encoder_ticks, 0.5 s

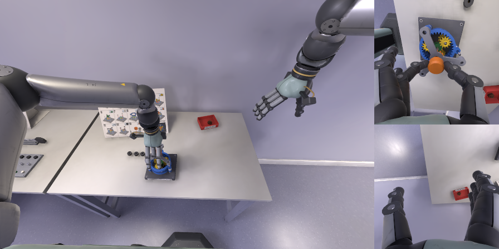R joints 142 41 -138 100 -75 35 47, 528 -326 396, 0 0 -100, 0 100 0, 126, tips 0 -75 145, 23 74 147, 0 74 147, -23 74 147. L joints 101 31 -114 105 -71 6 -17, 493 152 171, -4 0 -100, 100 -1 -4, 24, tips 0 21 144, 23 -77 145, 0 -21 146, -23 -78 145. Torso joints 867. Base. Camera 136 1 744, 68 2 -73, 2 -100 0
3667,2516,478,3184,1190,2441,2583,126,0,-75,145,23,74,147,0,74,147,-23,74,147,3193,2400,751,3245,1244,2115,1849,24,0,21,144,23,-77,145,0,-21,146,-23,-78,145,867,0,0,2048

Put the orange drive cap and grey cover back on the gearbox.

3667,2516,478,3184,1190,2441,2583,126,0,-75,145,23,74,147,0,74,147,-23,74,147,3180,2406,751,3239,1247,2106,1880,9,0,4,138,23,-78,145,0,7,134,-23,-77,145,867,0,0,2048
